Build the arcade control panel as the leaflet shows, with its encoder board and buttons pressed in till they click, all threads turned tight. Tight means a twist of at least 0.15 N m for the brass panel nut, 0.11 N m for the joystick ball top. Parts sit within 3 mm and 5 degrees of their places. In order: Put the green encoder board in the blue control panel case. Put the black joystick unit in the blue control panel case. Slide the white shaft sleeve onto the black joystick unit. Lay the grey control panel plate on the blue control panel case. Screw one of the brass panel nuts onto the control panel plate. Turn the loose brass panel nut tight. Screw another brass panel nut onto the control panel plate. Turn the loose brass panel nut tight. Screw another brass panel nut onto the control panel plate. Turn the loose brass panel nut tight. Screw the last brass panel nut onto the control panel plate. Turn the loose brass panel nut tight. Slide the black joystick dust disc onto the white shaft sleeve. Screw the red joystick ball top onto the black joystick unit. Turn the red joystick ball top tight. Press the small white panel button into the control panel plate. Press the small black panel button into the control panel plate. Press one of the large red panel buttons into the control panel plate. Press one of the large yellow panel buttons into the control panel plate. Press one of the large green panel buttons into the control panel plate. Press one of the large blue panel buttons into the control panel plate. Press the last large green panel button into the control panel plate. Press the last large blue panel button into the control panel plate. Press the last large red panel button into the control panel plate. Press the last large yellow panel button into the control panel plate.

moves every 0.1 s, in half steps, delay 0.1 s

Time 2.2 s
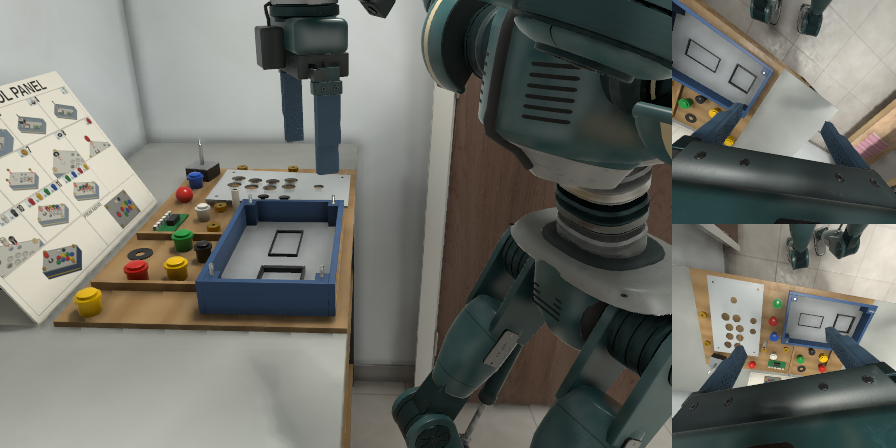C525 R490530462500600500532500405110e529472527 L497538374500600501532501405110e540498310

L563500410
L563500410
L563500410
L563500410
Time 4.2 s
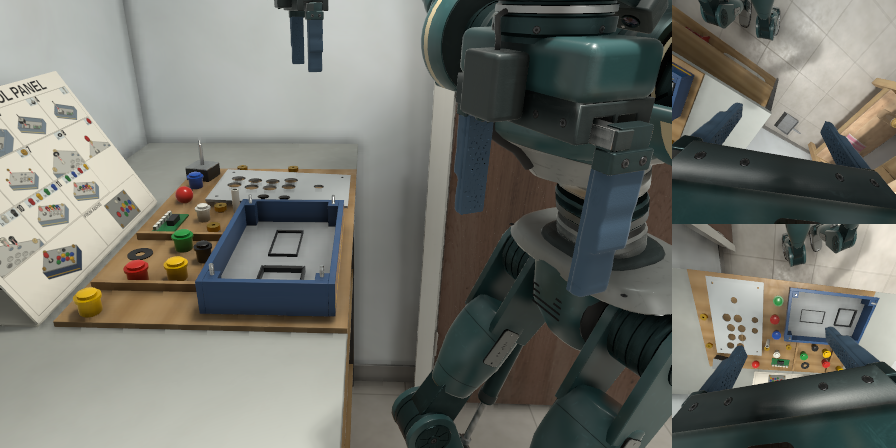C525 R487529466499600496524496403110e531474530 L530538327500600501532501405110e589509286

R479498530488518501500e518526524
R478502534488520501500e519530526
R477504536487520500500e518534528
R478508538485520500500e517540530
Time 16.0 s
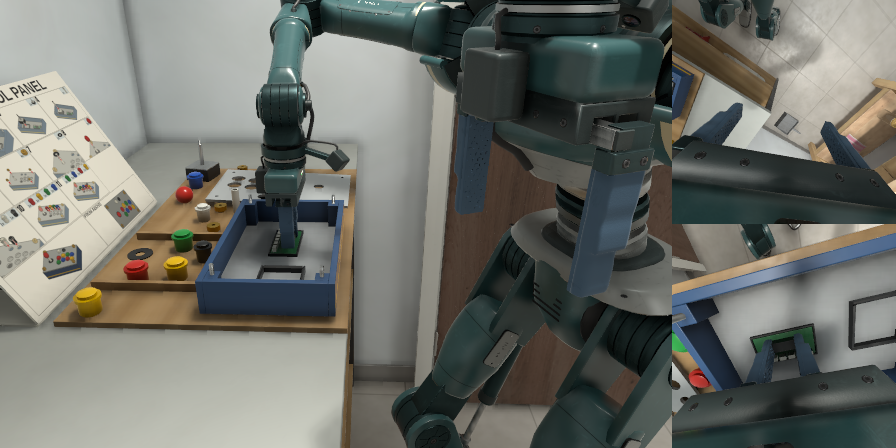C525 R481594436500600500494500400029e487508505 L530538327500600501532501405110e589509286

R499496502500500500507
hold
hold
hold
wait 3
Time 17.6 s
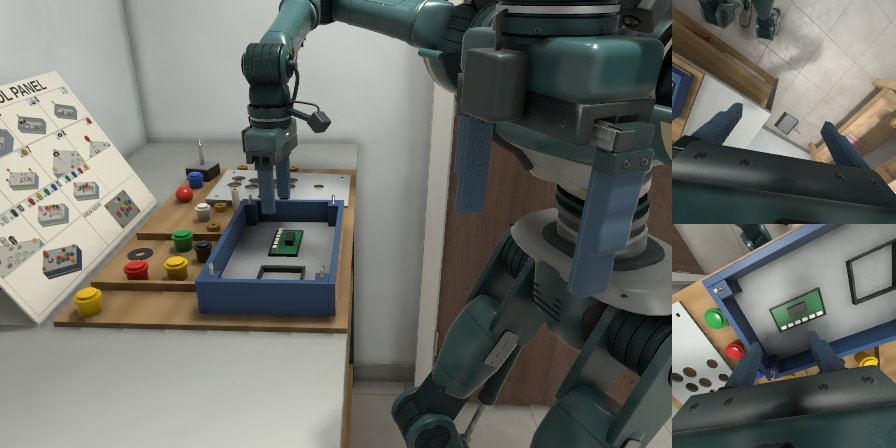C525 R472579450500600500468500405069e497504519 L530538327500600501532501405110e589509286

R442484592501552498500
R442492592502552501500
R443492595502552501500e536508536
R443492595502554501500
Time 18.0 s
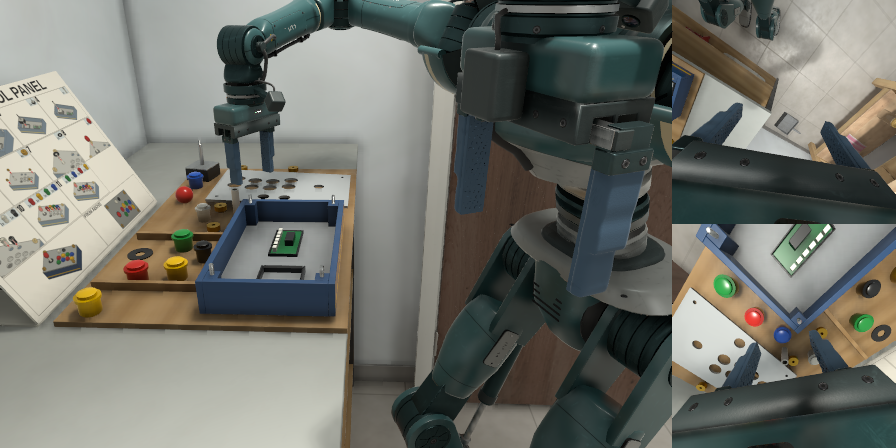C525 R460576470500600500434501425069e505507529 L530538327500600501532501405110e589509286

R441492594502554501500
R441494594502552501500
R441494594500552500500
R441494594500554500500
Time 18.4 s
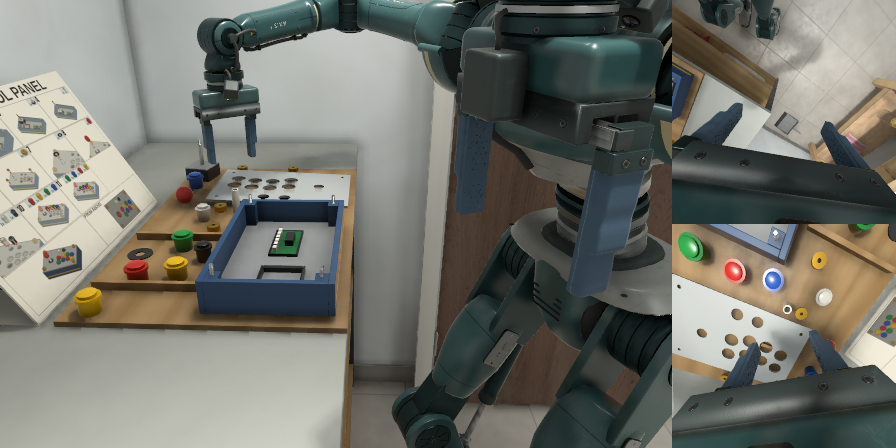C525 R448574491500600501410501456069e509509533 L530538327500600501532501405110e589509286

R441492594502554501500
R441492594502552501500e487494490
R441492594502552501500e482488483
R439492593502552501500
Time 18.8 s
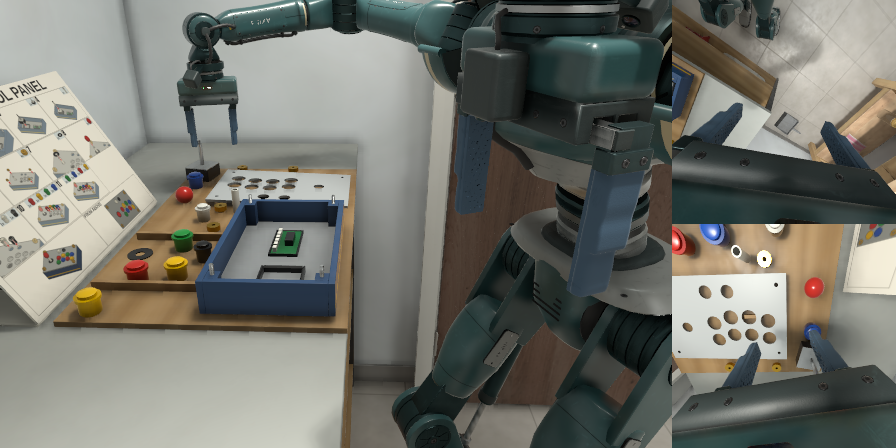C525 R435573512501600501400501495069e507508531 L530538327500600501532501405110e589509286

R442492588502550501500
R455496569502540501500
R467496549501528503500
R483498523
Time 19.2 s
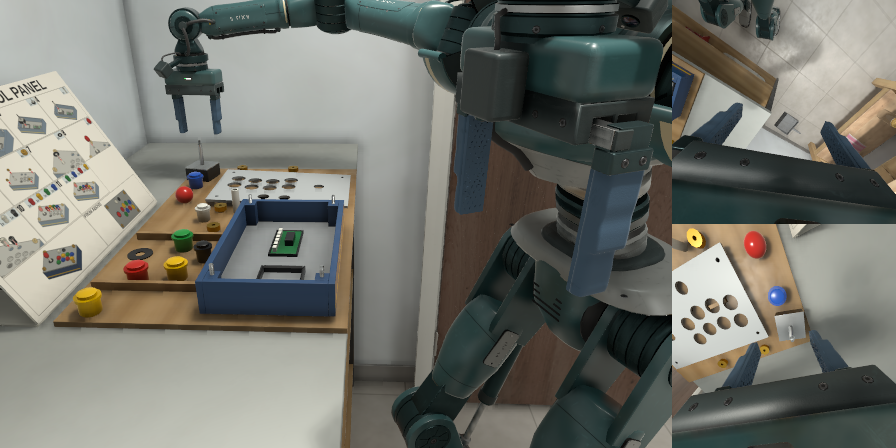C525 R426571528501600502403500526069e500509524 L530538327500600501532501405110e589509286

R493500506502504501500
hold
R500500500
R500502500
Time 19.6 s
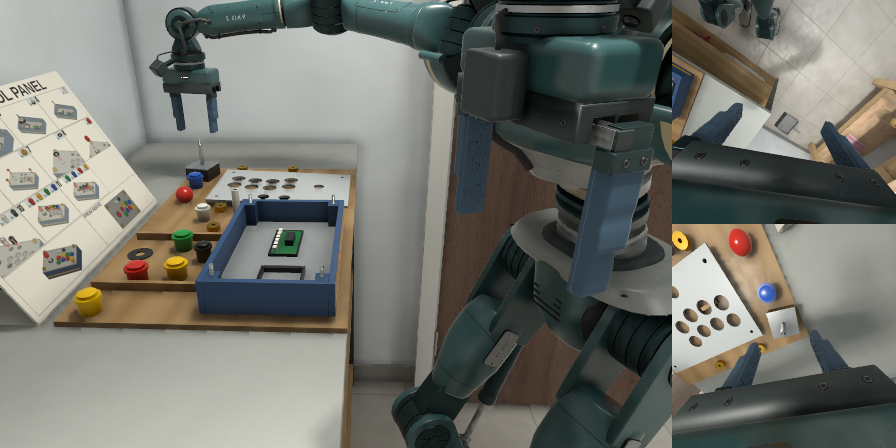C525 R425571529501600503404500528069e500509523 L530538327500600501532501405110e589509286

R500510500
R500522500
R500538500
R500550500
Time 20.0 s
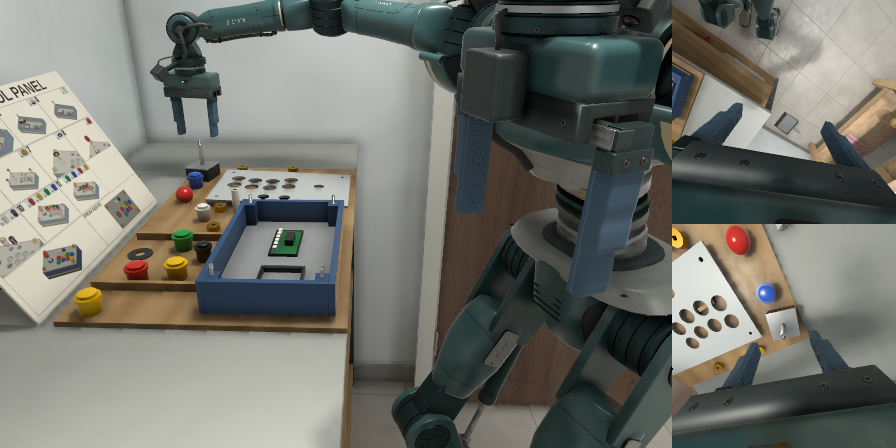C525 R425576529501600503404500527069e499510523 L530538327500600501532501405110e589509286

R500554500
R500552500
R500552500
R500552500
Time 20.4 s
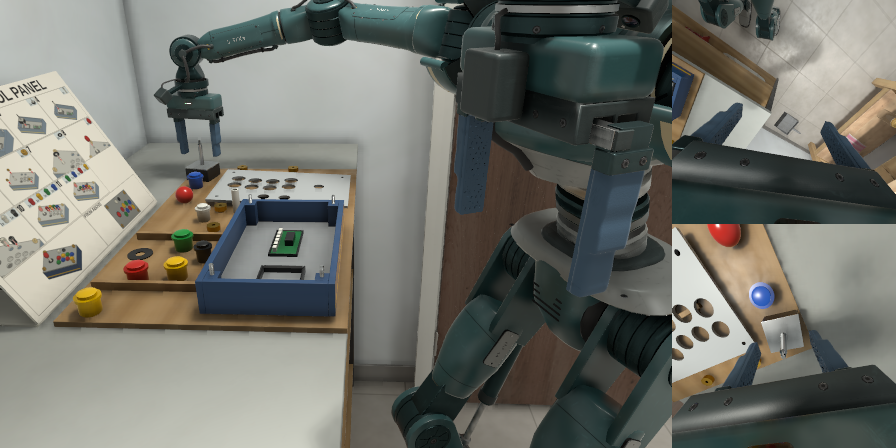C525 R425587529501600503404500527069e498515523 L530538327500600501532501405110e589509286

R500542500
R500528500
R500514500
hold
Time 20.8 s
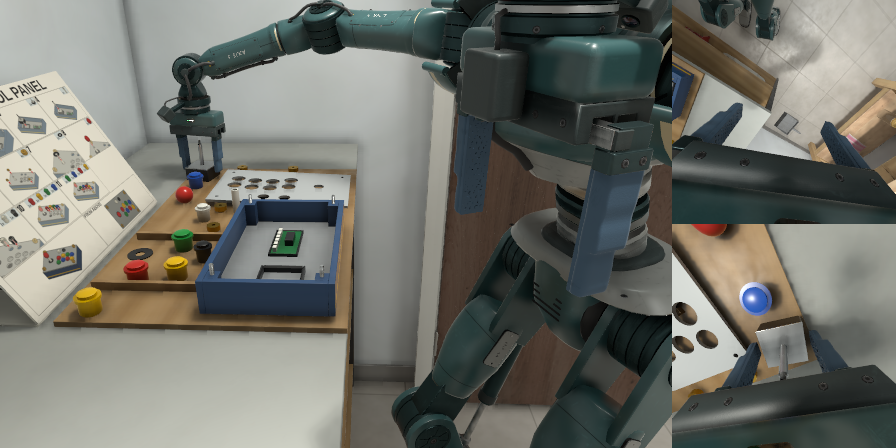C525 R425594529501600503404500527069e497518522 L530538327500600501532501405110e589509286

hold
R500500500500500500460
R500500500500500500460
R500500500500500500460
R500500500500500500460
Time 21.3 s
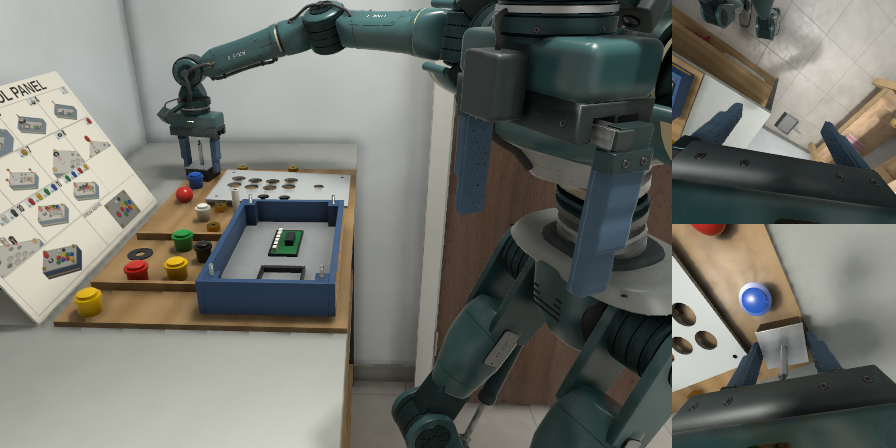C525 R425594529501600503404500527056e497518522 L530538327500600501532501405110e589509286

R500500500500500500490
R500500500500500500490
R500500500500500500490
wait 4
R500474500
R503448495
R516440465
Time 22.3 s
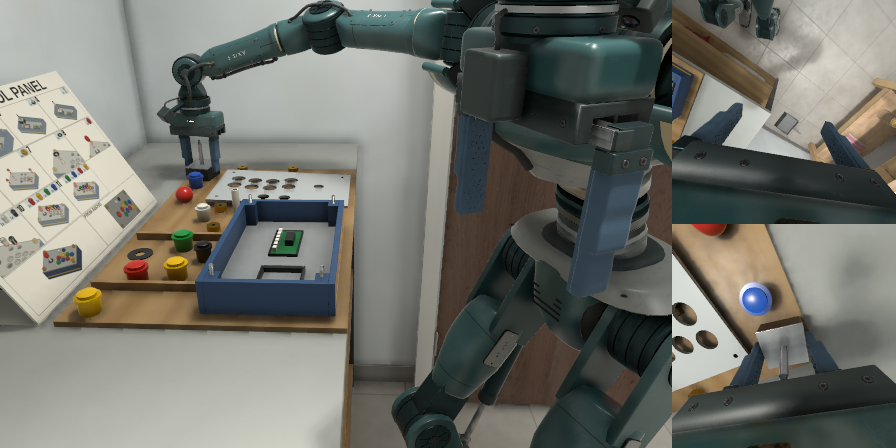C525 R425591529501600503404500527055e498515523 L530538327500600501532501405110e589509286

R531450433500496500500
R540464413
R544476404499496497500
R547482398499494497500
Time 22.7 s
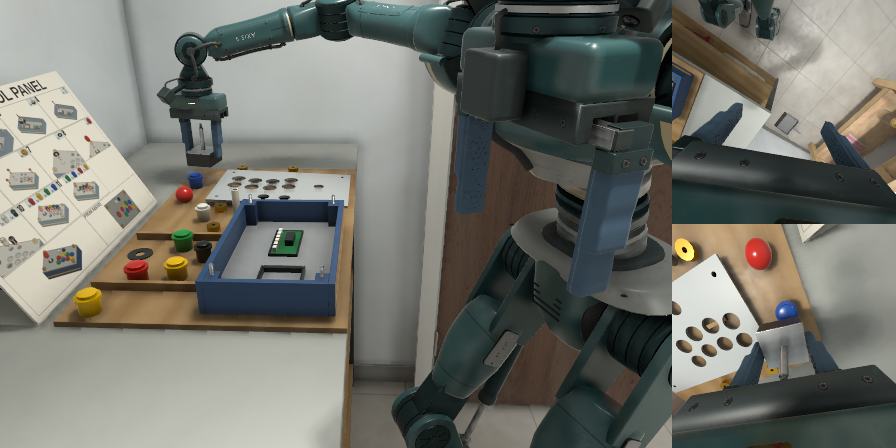C525 R432581514500600503403499525055e504511529 L530538327500600501532501405110e589509286

R547484398498494499500
R547484398498494499500
R547484398500494500500
R545484397500494500500
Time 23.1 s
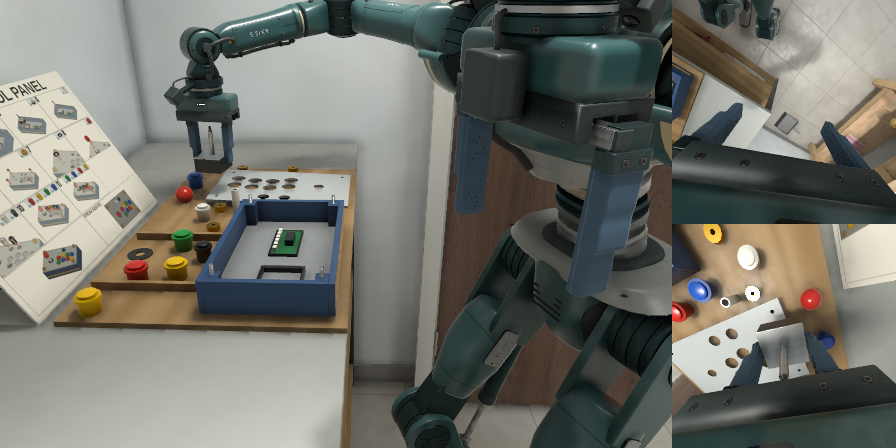C525 R441578492500600502402500521055e505510529 L530538327500600501532501405110e589509286

R545484397498494499500e480480477
R544484399498496499500
R546486400500496500500
R546490400500494500500
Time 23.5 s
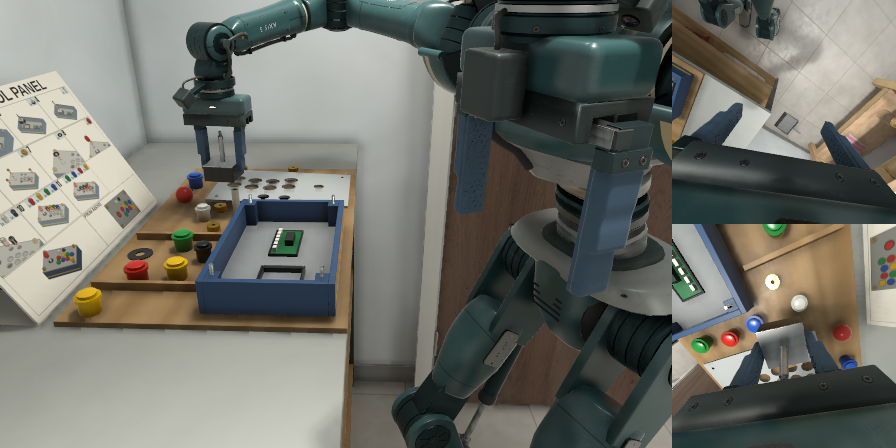C525 R451575470500600502402499518055e500506523 L530538327500600501532501405110e589509286

R547496398498494499500
R547500398498494499500e463480446
R547504398500494500500
R544508399500494500500
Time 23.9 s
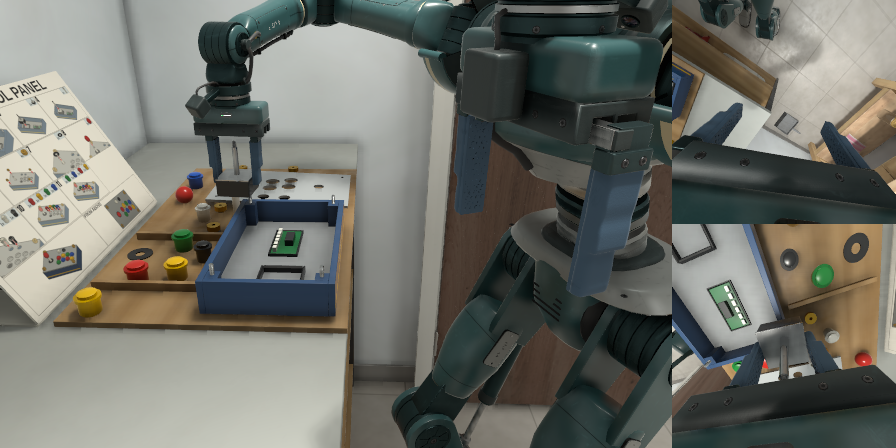C525 R461574447499600501401499513055e492502511 L530538327500600501532501405110e589509286

R545518402
R545524402498496499500
R545528402498494499500e467500414
R542532405500494500500e471504410
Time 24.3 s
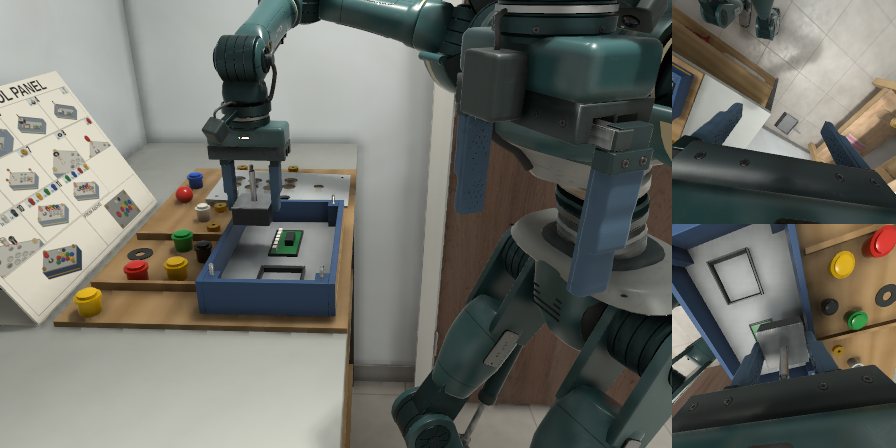C525 R471579426500600501400500509055e484502494 L530538327500600501532501405110e589509286

R541534411500496500500e477510410
R533530427498496499500
R523520451
R511510476
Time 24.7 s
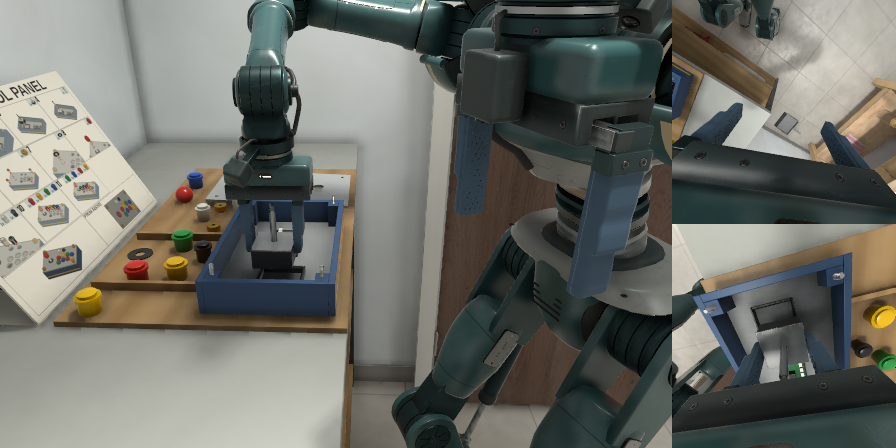C525 R479585408500600501400500506055e480505478 L530538327500600501532501405110e589509286

hold
hold
hold
R499506502499500502500
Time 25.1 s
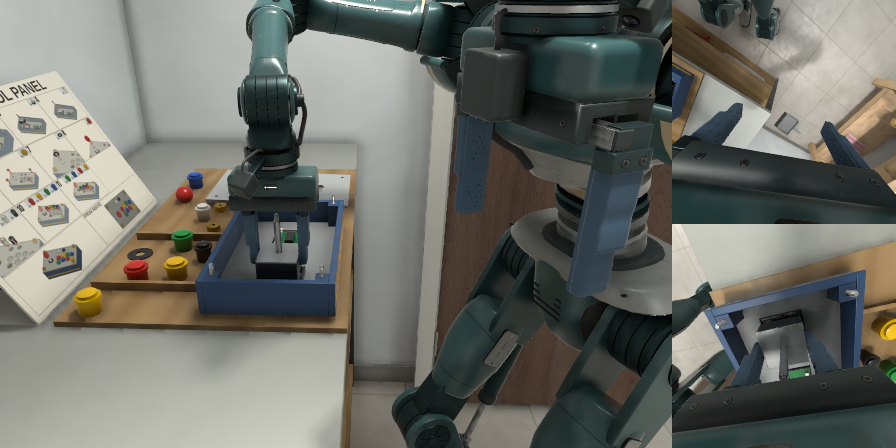C525 R480586406500600500400500506055e480505477 L530538327500600501532501405110e589509286

R499514502
R499524502
R498526499
R500518500
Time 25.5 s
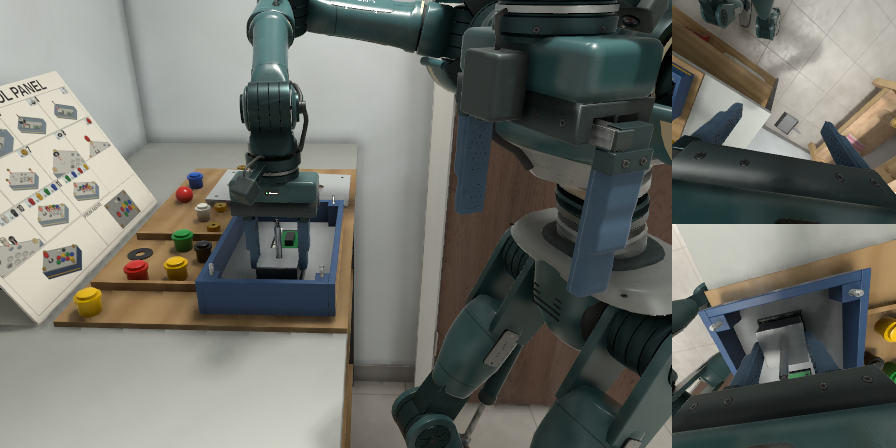C525 R480590406499600500400499506056e479507477 L530538327500600501532501405110e589509286

hold
hold
R502502501500500500510
R502502501500500500507
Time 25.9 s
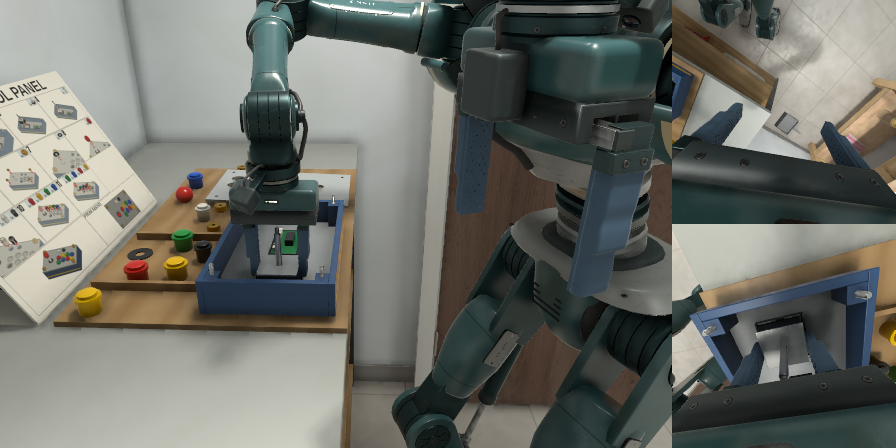C525 R480591406499600500400499506059e479508476 L530538327500600501532501405110e589509286

R500502500
hold
hold
hold
R500488500
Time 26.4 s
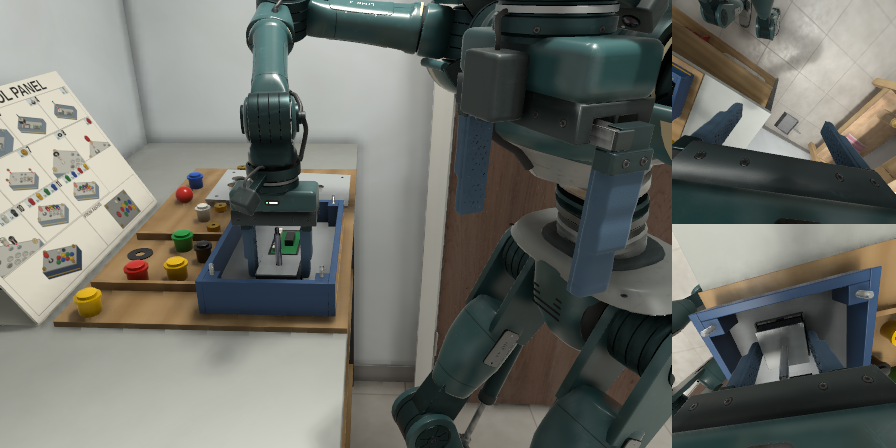C525 R480592406499600500400499506062e479508476 L530538327500600501532501405110e589509286

R500476500
R500456500
R500440500
R500428500
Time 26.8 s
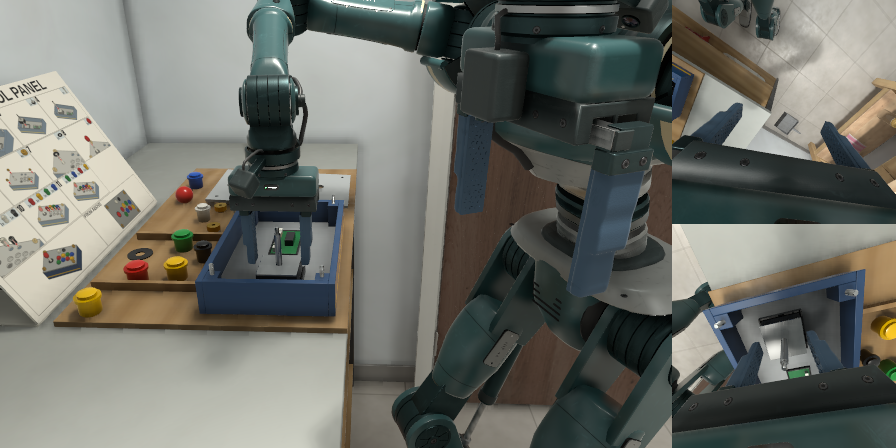C525 R480583406499600500400499506062e480504478 L530538327500600501532501405110e589509286

R497428505500500500466e511460514
R486444535
R472464571
R463486595
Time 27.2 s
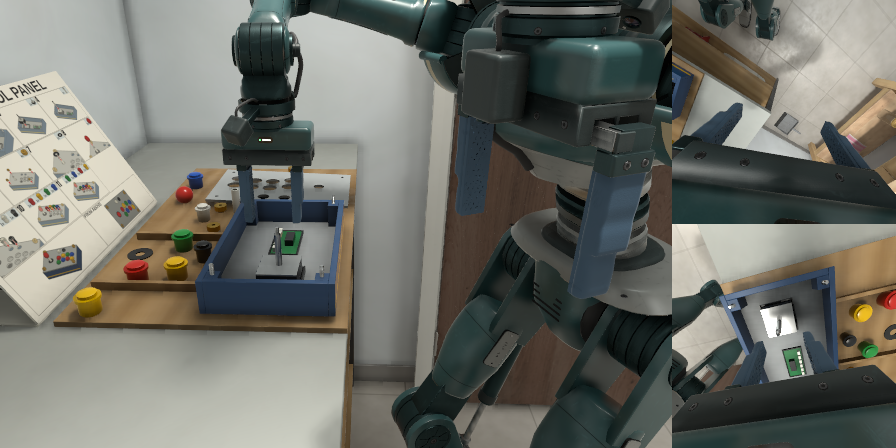C525 R476571414499600500400499506044e483498487 L530538327500600501532501405110e589509286

R459504602
R459514602502498501500e530514589
R459518604e533516581
R459518604501498498500e537520578
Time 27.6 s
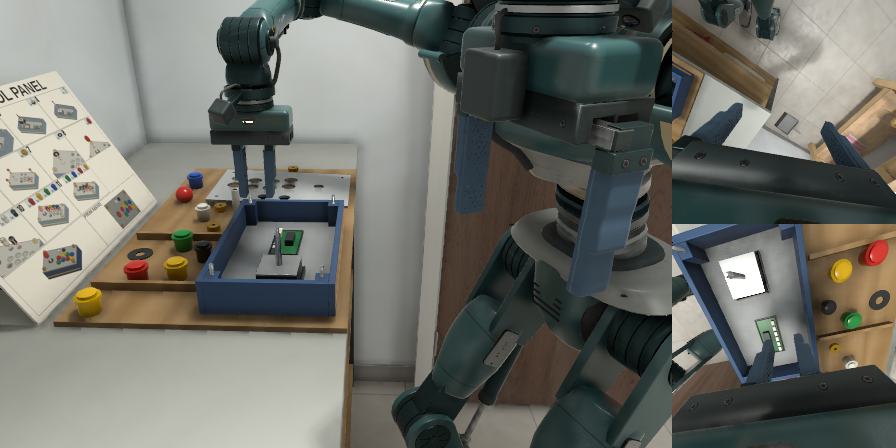C525 R468572436499600500400499505028e489501507 L530538327500600501532501405110e589509286

R459518604501498498500e538524570
R459518604e540522562
R459518602
R459520602502498501500
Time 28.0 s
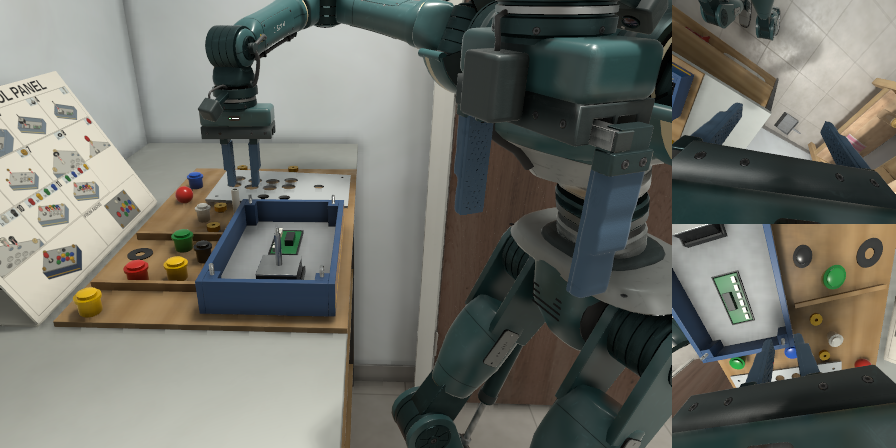C525 R459576459500600500400500504028e498506522 L530538327500600501532501405110e589509286

R462524597
R468522578
R480518553
R490510526
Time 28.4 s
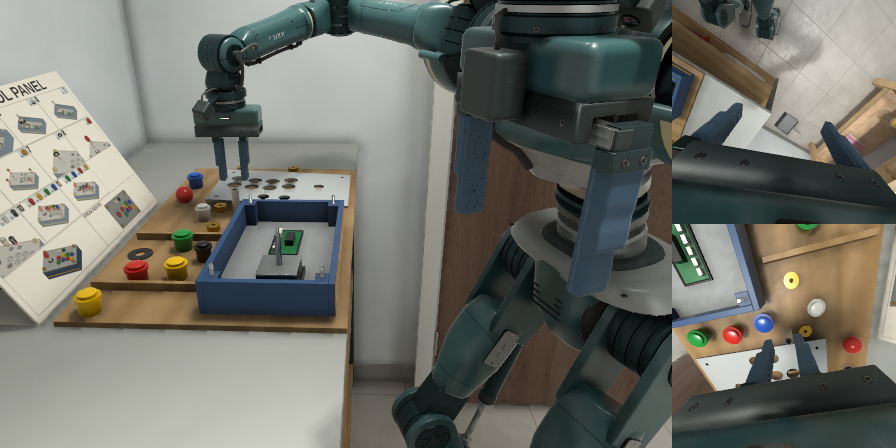C525 R453581476500600501400500503028e504510528 L530538327500600501532501405110e589509286

hold
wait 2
R500500500
hold
R500508500
